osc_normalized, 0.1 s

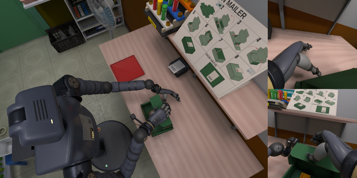R 523 22 1082, 45 60 -66, 82 1 57, 48, tips 17 14 124, 21 77 125, 4 77 126, -13 77 121, -27 79 109. L 644 57 905, 8 -81 -57, -99 -10 0, 96, tips 15 12 123, 21 -105 124, 4 -106 125, -13 -107 122, -28 -103 103. Base. Camera 353 -186 1926, 6 40 -91, 95 -31 -7

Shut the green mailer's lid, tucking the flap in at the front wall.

[-0.014, 0.002, -0.045, -0.006, 0.263, 0.006, -0.09, 0.000, 0.000, 0.000, 0.000, 0.000, 0.000, 0.000, 0.000, 0.000, 0.000, 0.000, 0.000, 0.000, 0.000, 0.000, 0.000, 0.000, 0.000, 0.000, 0.000, 0.000, -1.00, 0.000, 0.000, 0.000, 0.000, 0.000, 0.000, 0.000, 0.000, 0.000, 0.000, 0.000, 0.000, 0.000, 0.000, 0.000, 0.000, 0.000, 0.000]
